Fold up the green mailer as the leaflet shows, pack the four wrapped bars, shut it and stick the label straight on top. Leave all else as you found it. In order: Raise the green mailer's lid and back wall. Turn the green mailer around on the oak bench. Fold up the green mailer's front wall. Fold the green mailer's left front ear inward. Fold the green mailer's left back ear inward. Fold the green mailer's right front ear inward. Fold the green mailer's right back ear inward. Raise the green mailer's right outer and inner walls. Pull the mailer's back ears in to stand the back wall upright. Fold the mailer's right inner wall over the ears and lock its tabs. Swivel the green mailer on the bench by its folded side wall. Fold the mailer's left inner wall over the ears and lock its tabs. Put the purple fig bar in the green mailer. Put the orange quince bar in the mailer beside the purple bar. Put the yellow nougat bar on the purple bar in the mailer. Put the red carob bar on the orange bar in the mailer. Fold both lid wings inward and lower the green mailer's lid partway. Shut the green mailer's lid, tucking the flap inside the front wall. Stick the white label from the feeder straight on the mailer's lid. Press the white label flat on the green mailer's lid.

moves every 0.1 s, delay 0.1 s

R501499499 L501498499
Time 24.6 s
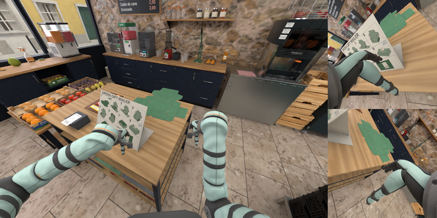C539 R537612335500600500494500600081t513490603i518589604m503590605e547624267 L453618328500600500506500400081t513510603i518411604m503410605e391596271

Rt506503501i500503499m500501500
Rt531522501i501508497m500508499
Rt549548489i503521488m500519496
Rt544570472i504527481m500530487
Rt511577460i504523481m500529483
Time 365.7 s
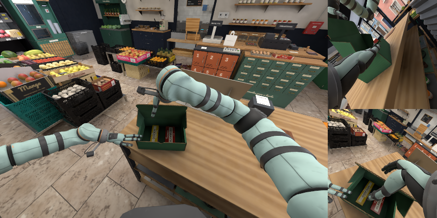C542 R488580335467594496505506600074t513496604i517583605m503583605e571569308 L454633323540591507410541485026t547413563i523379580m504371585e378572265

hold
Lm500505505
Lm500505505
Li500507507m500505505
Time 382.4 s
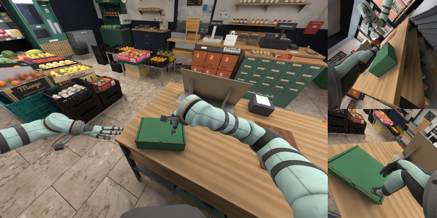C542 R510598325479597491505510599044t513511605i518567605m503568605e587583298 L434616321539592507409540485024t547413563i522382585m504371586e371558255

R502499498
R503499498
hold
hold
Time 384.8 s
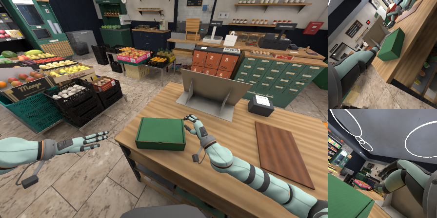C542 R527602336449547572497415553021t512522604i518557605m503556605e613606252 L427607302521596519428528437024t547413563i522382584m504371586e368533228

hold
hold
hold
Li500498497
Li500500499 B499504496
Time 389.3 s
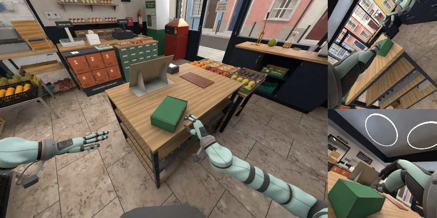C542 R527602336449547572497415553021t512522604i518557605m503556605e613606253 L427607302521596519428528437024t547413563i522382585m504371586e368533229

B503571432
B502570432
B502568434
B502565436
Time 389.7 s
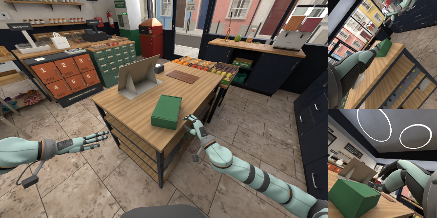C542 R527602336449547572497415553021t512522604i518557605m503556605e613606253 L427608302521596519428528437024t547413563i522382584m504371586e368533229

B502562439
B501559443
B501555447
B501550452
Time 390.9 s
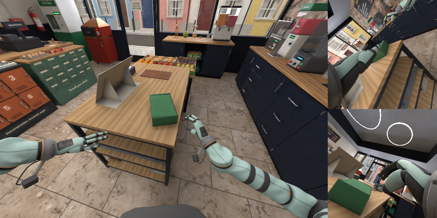C542 R528602336449547572497415553021t512522604i518557605m503556605e614606252 L427608302521596519428529437024t547413563i522381584m504371586e370533228

B500507497
B499513495
Li500500499 B499518492
B499523489
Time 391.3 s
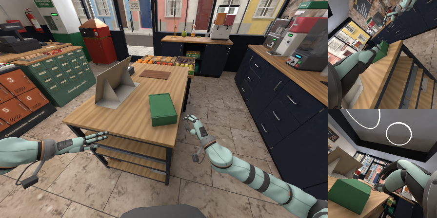C542 R526602336448546572497415553021t512522604i518557605m503556605e610606252 L426607302520596519428528437024t547413563i522381584m504371586e365533228

B499529487
Li501497496 B499534485
B499538483
B499543481
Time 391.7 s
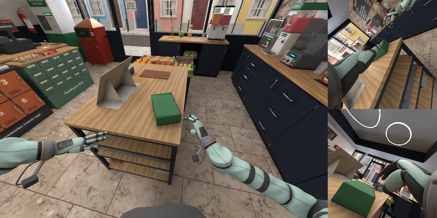C542 R527602336448547572497415553021t512522604i518557605m503556605e612606252 L427607302521596519428528437023t547413563i522383586m504371586e368533228

B498548479
B498552477
B499555475
B499558473
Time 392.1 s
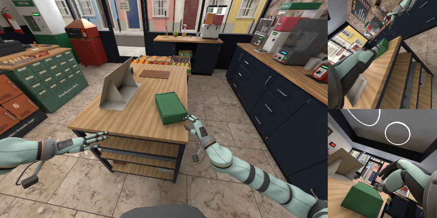C542 R527602336448547572497415553021t512522604i518557605m503556605e612606252 L427607302521596519428528437024t547413563i522382585m504371586e367533228

B499562472
B499565471
B498567470
B498569469
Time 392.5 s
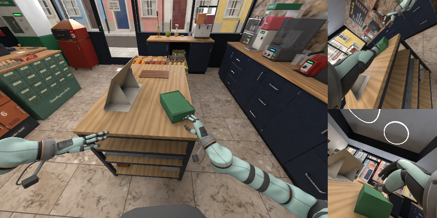C542 R527602336448547572497415553021t512522604i518557605m503556605e609606251 L426607302521596519428528437024t547413563i522382585m504371586e364533230

B499570468
B499571468
B499572468
B499573467
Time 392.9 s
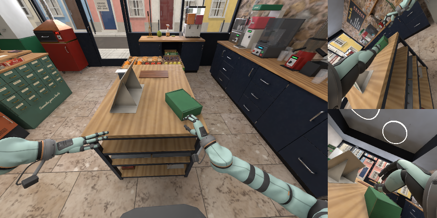C542 R527602336449547572497415553021t512522604i518557605m503556605e613606253 L427608302521596519428528437024t547413563i522382584m504371586e368533229

B499573467
B498573467
B498572468
Li500498497 B499570469
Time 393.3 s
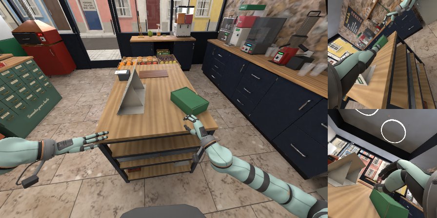C542 R527602336449547572497415553021t512522604i518557605m503556605e613606252 L427608302521596519428528437024t547413563i522382584m504371586e368533228

B499568469
B499566470
B499564471
B499562473
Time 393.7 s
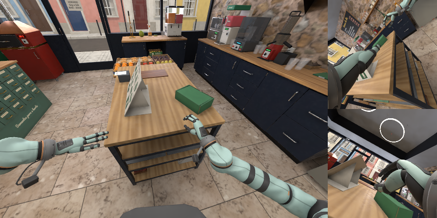C542 R527602336449547572497415553021t512522604i518557605m503556605e613606253 L427608302521596519428528437024t547413563i522382584m504371586e369533229

B498558474
B498554475
B499551477
B499547479
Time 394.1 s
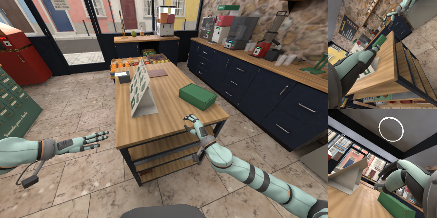C542 R527602336449547572497415553021t512522604i518557605m503556605e614606253 L427608302521596519428528437024t547413563i522382584m504371586e369533228

B499543481
B499538483
B499533485
B499528487
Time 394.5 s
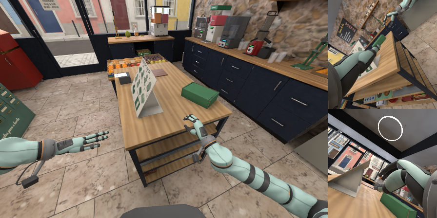C542 R527602336449547572497415553021t512522604i518557605m503556605e614606252 L427608302521596519428528437024t547413563i522382584m504371586e369533228

B499523490
B499518492
B499513494
B500507497
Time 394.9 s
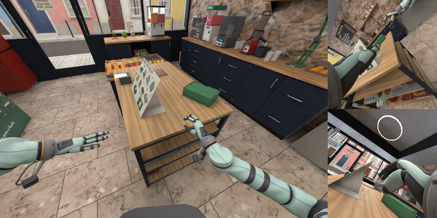C542 R527602336449547572497415553021t512522604i518557605m503556605e614606252 L427608302521596519428528437024t547413563i522382584m504371586e369533228

B500503498
B500505496
B499510492
B499517486
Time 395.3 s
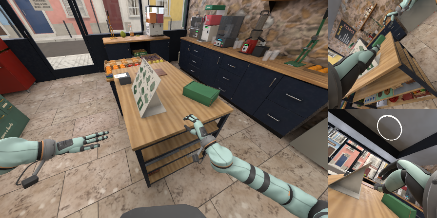C542 R527602336449547572497415553021t512522604i518557605m503556605e612606252 L427607302521596519428528437024t547413563i522381584m504371586e368533228

B498524481
B498531476
Li500500499 B498537471
B498542467
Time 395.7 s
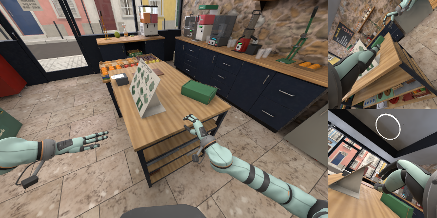C542 R526602336448547572497415553021t512522604i518557605m503556605e612606253 L426607302521596519428528437024t547413563i522381584m504371586e367533228

B498548463
Li500497496 B498552459
B497556455
B497561452
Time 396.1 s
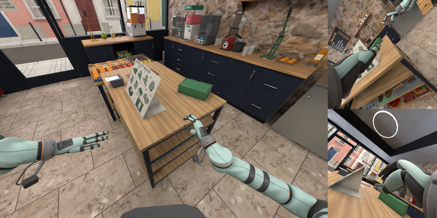C542 R527602336448547572497415553021t512522604i518557605m503556605e612606253 L426607302521596519428528437023t547413563i522383586m504371586e367533228

B498564450
B498566448
B498569446
B498571444
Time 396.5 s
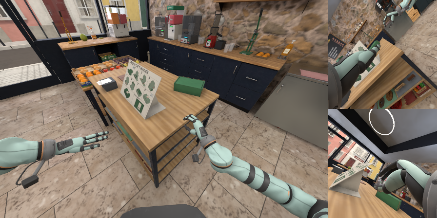C542 R527602336448547572497415553021t512522604i518557605m503556605e609606250 L427607303521596519428528437024t547413563i522382585m504371586e364533231

B497571444
B497571444
B498571444
B498570445
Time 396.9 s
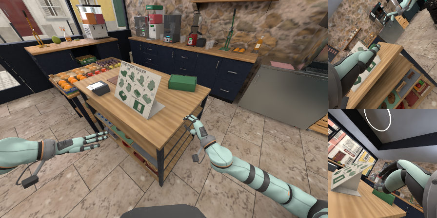C542 R527602336449547572497415553021t512522604i518557605m503556605e613606253 L427608302521596519428528437024t547413563i522382585m504371586e368533229

B498568446
B498566448
B498563451
B497560453
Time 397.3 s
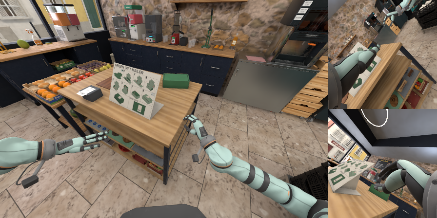C542 R527602336449547572497415553021t512522604i518557605m503556605e613606253 L427608302521596519428528437024t547413563i522382584m504371586e369533229

B497556456
B498551460
B498546464
B498541468
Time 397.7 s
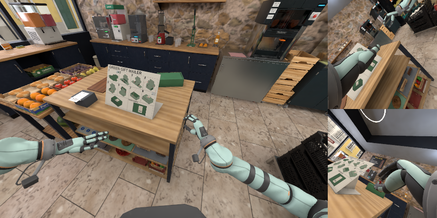C542 R527602336449547572497415553021t512522604i518557605m503556605e614606253 L427608302521596519428529437024t547413563i522382584m504371586e369533229

B498535472
B498529477
B499523482
B499517487
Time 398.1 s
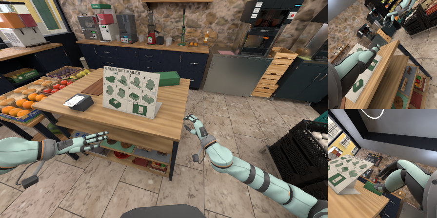C542 R528602336449547572497415553021t512522604i518557605m503556605e614606252 L427608302521596519428528437024t547413563i522382584m504371586e369533228

B499510492
B500504496
B501504499
B501508499
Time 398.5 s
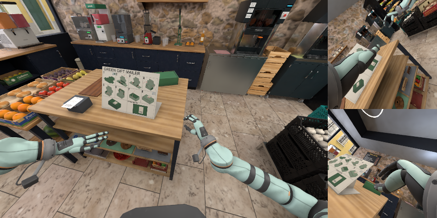C542 R528602336449547572497415553021t512522604i518557605m503556605e614606252 L427608302521596519428528437024t547413563i522381584m504371586e369533228

Li500500499 B501514497
B502521496
B503527495
Li501497496 B504532493
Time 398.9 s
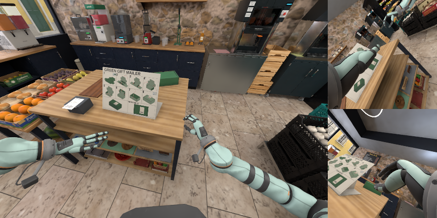C542 R526602336448546572497415553021t512522604i518557605m503556605e610606252 L426607302521596519428528437024t547413563i522382585m504371586e365533228

B505537492
B506542491
Li500497496 B506547490
B506551490
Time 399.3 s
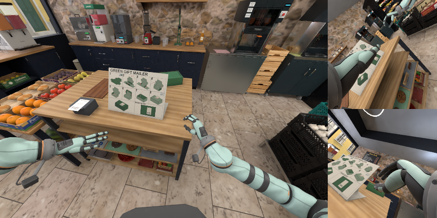C542 R527602336448547572497415553021t512522604i518557605m503556605e610606252 L427607302521596519428528437024t547413563i522382585m504371586e365533229

B507555489
B508559488
B508562487
B508565486
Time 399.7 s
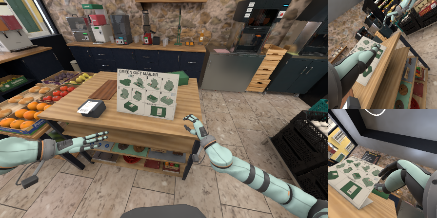C542 R527602336448547572497415553021t512522604i518557605m503556605e612606253 L427607302521596519428528437024t547413563i522382584m504371586e368533229

B508567486
B509569486
B509571485
B509572485
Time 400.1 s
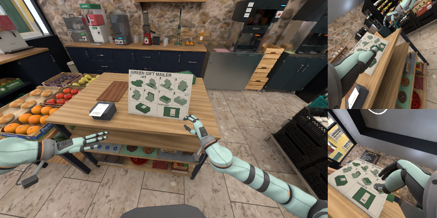C542 R527602336449547572497415553021t512522604i518557605m503556605e613606253 L427607302521596519428528437024t547413563i522382584m504371586e368533228

B509571485
B509571485
B509571486
B509570486
